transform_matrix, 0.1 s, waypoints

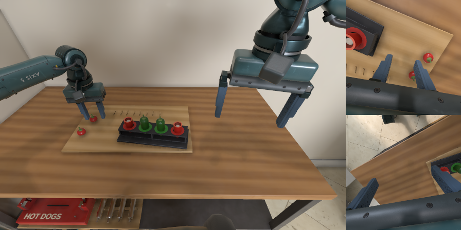R 387 -66 273, 0 0 -100, 0 100 0, 110. L 464 407 108, -1 -1 -100, -36 93 0, 45. Base. Camera 111 22 481, 74 19 -65, 25 -97 0
right matrix: -1.000 0.000 -0.001 0.387 0.000 1.000 0.001 -0.066 0.001 0.001 -1.000 0.273; gripper: 0.110
left matrix: -0.933 -0.359 -0.012 0.464 -0.359 0.933 -0.006 0.407 0.013 -0.001 -1.000 0.108; gripper: 0.045
base: 0.000 0.000 0.000

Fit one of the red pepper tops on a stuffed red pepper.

right matrix: -1.000 0.000 0.000 0.387 0.000 1.000 0.001 -0.066 0.000 0.001 -1.000 0.273
left matrix: -0.933 -0.359 -0.008 0.456 -0.359 0.933 0.003 0.437 0.006 0.005 -1.000 0.097
base: 0.000 -0.001 0.000
